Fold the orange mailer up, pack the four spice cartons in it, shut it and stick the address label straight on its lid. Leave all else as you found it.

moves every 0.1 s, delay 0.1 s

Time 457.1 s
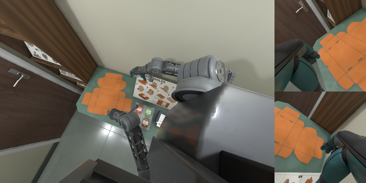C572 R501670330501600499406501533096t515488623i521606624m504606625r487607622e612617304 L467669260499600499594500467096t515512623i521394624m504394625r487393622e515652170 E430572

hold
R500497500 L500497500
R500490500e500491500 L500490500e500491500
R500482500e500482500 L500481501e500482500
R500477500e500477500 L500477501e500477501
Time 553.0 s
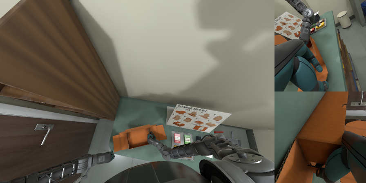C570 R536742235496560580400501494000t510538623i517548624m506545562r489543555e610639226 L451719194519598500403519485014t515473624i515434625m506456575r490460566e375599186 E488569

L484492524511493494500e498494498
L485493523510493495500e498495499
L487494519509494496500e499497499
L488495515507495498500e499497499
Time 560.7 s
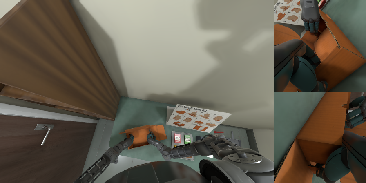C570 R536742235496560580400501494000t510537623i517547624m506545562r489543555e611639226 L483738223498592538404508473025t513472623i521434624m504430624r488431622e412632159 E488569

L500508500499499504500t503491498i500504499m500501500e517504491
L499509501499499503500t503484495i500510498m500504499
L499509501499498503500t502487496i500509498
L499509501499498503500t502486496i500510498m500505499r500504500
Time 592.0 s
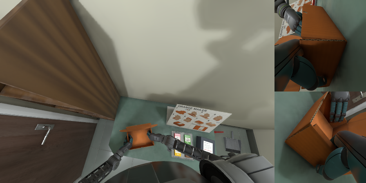C570 R540744233494593537400497492004t515546621i520564624m504566624r487567621e621630200 L482741225494561579402513482006t515463624i521443624m504442625r487439621e418637163 E488569

R501500501514500504500t504515493i500490496m500493497r501493498
R502500500518500504500t503511495i499492497m500494497
R502500500519501503500t503508497i500493498m500494498e482501472 Lr500501500
R502499501519501503500t502507498i500494499m500495498
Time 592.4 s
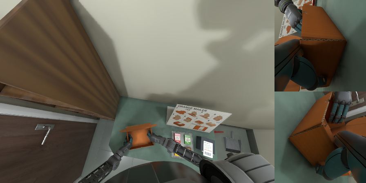C570 R539744233489583554401494490005t515545621i521565624m504567624r488568622e617630192 L481741225493561579402513482006t515463624i521443624m504442625r487439621e418637163 E488569

R502499502519501503500t502506498i500495499r500493498
R503499502519500503500r500494498
R503499501518500503500t499508498i499496499
R504503500513500501500t497508497m500497499
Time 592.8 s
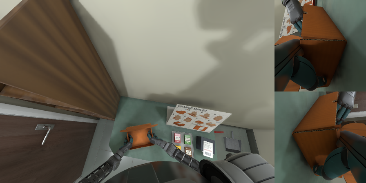C570 R539742234486567573401492489007t519542623i521564624m504565624r488566621e610631185 L482741225493561579403513482006t515463624i521443624m504442625r487439622e418637163 E488569

R504508498507500500500t496509497r500496499
R504511498t498513495i500497499m500498500r500499500
R504512498
hold
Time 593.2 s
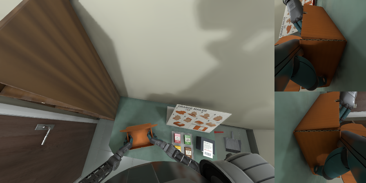C570 R539742235487564575401491490006t517542623i521563624m504565624r487566621e607632183 L482741225493561579403513482006t515463624i521443624m504442625r487439622e418637163 E488569

hold
Rt500512495
hold
hold
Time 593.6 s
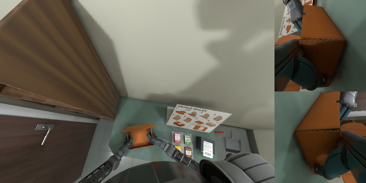C570 R539742235487565575401492490006t517543623i521563624m504565624r487567622e607632183 L482741225493562578403513482006t515463624i521443624m504442625r487439622e418637163 E488569

R503510498
R502511497t500509497i500498500m500499500 Lt500490496i500503499m500505498
R502509497507497501500t500503499i500499500r500499500 L499503499503502501500t500496499i500501500m500502499r500501500
R502506497506496501500t500499500i500501500m500501500r500501500 L499502499502503500500t500501500i500499500m500499500r500499500
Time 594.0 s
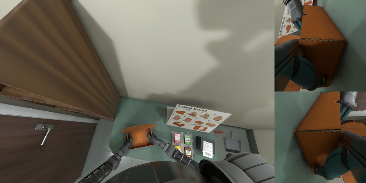C570 R538743235487566574401491491006t516542623i521563624m504565624r487567622e607632183 L482741225493562578403513482006t515464624i521443624m504442625r487439622e418637163 E488569

R502504498506496501500t500497500i500504500m500504500r500504500 L498502499502503500500t500503500i500496500m500496500r500496500
R502502498506496502500t500496500i500506500m500506500r500506500 L498501499502503500500t499504500i500494500m500494500r500494500
R502501497504496502500t499476500i500518501m500516500r500514500 L498501498501503499500t499514500i500486501m500487500r500489500
R502500497t499459499i500528502m500522502r500522500 L498501498500504499500i500489501
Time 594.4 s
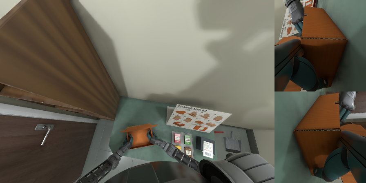C570 R538742235484564575401490487017t516537624i521568624m504570625r487572622e608632185 L482741226497562578402514485016t515468624i521438624m504437625r487434622e416637164 E488569

R502498498502497502500t499469500i500521501m500519501r500517500 L498501499500504499500t500508500r500495500
R502494498499497502500t499486500i500507500m500508500 L498497499498503499500
R502477497493496501500i500499499m500502499 L499480495491502498500i500499500
R501459493486496501500t500501500 L498461490485501497500
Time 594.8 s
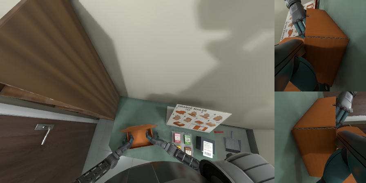C570 R539740234480566573402488484073t515502624i521591626m504590626r487591622e611631186 L482739226501564576402515488036t515479625i521429625m504427625r487427622e414636166 E488569

R507453489483496502500 L493453486484502496500
R515455490483496503500i500501500 L486455484486503494500
R527461493485494506500 L474462482490505492500
R535469495488494508500 L466470481494506491500
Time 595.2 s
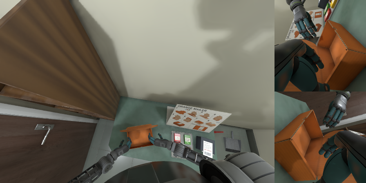C570 R543721229474580554403481482072t515503624i521590625m504590625r487591622e630617191 L478721219508579560403519488036t515479625i521428625m504427625r487427622e398622160 E488569

R526483498493496506500 L474484488497504493500
L489495495
hold
R501501501
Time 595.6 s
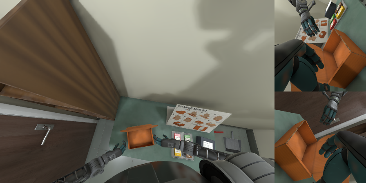C570 R551715228467583545406473480072t515503624i521591625m504590625r487591622e641607204 L470714214517581557404527491036t515479625i521428625m504427625r487427622e385611168 E488569

hold
L500501499
hold
L501502499
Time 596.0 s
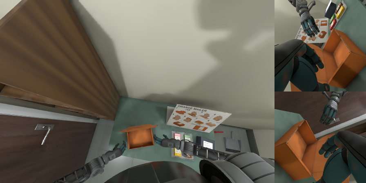C570 R552715228467583545406473480072t515503624i521591625m504590625r487591622e641607204 L470715214517581557404527492036t515479625i521428625m504427625r487427622e385611168 E488569

hold
hold
hold
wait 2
R499501499499499500500
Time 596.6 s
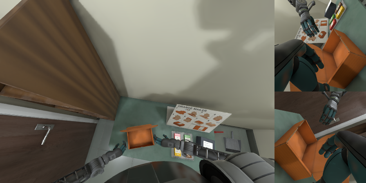C570 R552715228467583545406473480072t515503624i521591625m504590625r487591622e641607204 L470715214517581557404527492036t515479625i521428625m504427625r487427622e386612168 E488569

R498502497497499501500
R499502496495499501500e502502515
R500503494493500501500e503501521
R504504494491500501500e503500524
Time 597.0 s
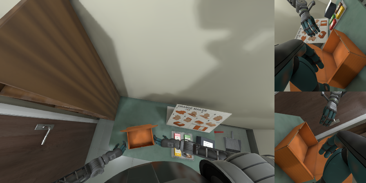C570 R551715227465585541406471480072t515503624i521591625m504590625r487591622e642607207 L470715214517581557404527491036t515479625i521428625m504427625r487427622e386612168 E488569

R508506493490499500500e503498525
R514507493489499498500e504495527 L500500500
R521507494489501496500e504493528
R528508495489502495500e505489528
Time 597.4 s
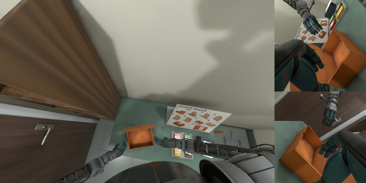C570 R555718223467590527406470484072t515503624i521591625m504590625r487591622e643607217 L470715214517581557404527492036t515479625i521428625m504427625r487427622e386612168 E488569

R534508497488503494500e505487527
R539508498489504492500e505485524
R543507499490505491500e505483521
R545505500490506490500e504482518
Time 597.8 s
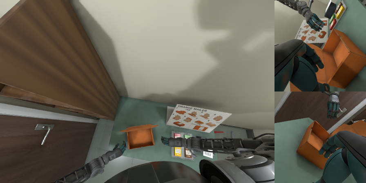C570 R571721222478596514403478493072t515503624i521591625m504590625r487591622e645601229 L470715214517581557404527492036t515479625i521428625m504427625r487427622e386612168 E488569

R545503502491507490500e504482514
R543501502493508491500e504483511
R538500501495507492500e504485508
R532500501496506493500e503487505
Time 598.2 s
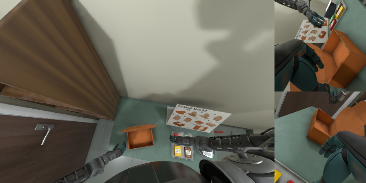C570 R591723222492600504401492506072t515503624i521591625m504590625r487591622e647594235 L470715214517581557404527492036t515479625i521428625m504427625r487427622e386612168 E488569

R525500501497505494500e502490503
R517499501498504496500e502492502
R508499500499502498500
hold
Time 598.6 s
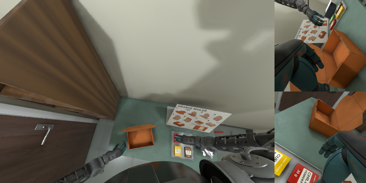C570 R600722222500600500401500513072t515503624i521591625m504590625r487591622e648589237 L470715214517581557404527492036t515479625i521428625m504427625r487427622e386612168 E488569

hold
R500500500
hold
L499499501498498498500
L498498504495494493500
L496496506493491489500
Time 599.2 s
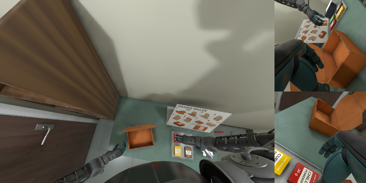C570 R601722222500600500401500513072t515503624i521591625m504590625r487591622e648589237 L470715214518581556404528490036t515479625i521428625m504427625r487427622e385611168 E488569

L495496507492489488500e497499509
L495496505492488488500
L496496506492489487500
L496497506492489487500
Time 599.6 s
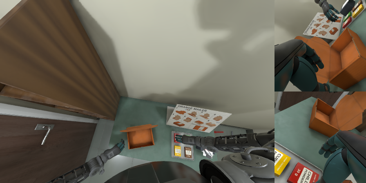C570 R601722222500600500401500513072t515503624i521591625m504590625r487591622e648589237 L469713216523583550413541472036t515479625i521428625m504427625r487427622e384611171 E488569

L496497506492489488500
L496496506491489487500
L496496506491489487500
L495496506492488488500
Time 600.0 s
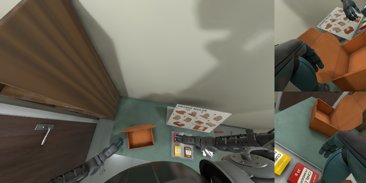C570 R601722222500600500401500513072t515503624i521591625m504590625r487591622e648589237 L467712218532584544428552453036t515479625i521428625m504427625r487427622e384611172 E488569

L496497505492488488500
L496497505492489487500
L496496506492489487500
L496496505492489488500
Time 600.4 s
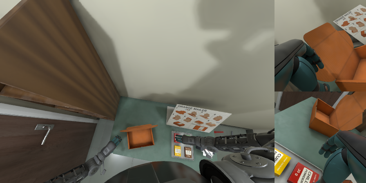C570 R601722222500600500401500513072t515503624i521591625m504590625r487591622e648589237 L466710221541582540448557436036t515479625i521428625m504427625r487427622e384612172 E488569

L496497505492489488500
L495497506492489487500
L495497506491488487500
L495497505491488488500
